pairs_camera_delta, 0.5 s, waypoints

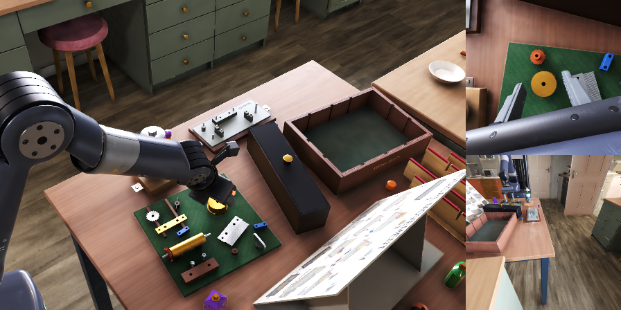R -33 90 1085, 22 34 92, 83 43 -35, 58. Base. Camera 1745, 5 -70 -72

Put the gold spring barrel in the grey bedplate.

position x=-4 y=+21 z=+25 rotation rx=+0.7 ry=+0.4 rz=-0.2
